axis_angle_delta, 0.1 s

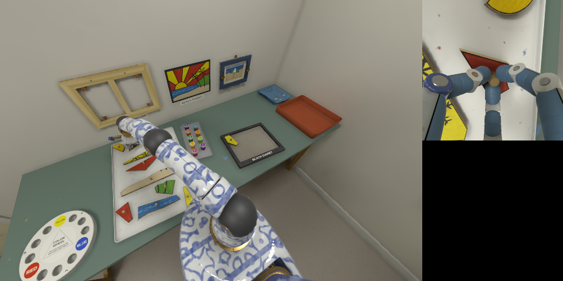R 743 272 66, 33 16 -93, 77 -61 17, 9, tips 0 -11 146, 11 6 146, -11 7 145. Base. Head -29 51. Camera 7 114 800, 55 -31 -78, -48 -87 0

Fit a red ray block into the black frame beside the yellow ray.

position: 0.0 0.0 1.1; gripper: 0.0; thumb: 0.0 0.5 -0.2; index: -0.6 -0.4 -0.3; middle: 0.5 -0.4 -0.3
base: 0.0 0.0 0.0
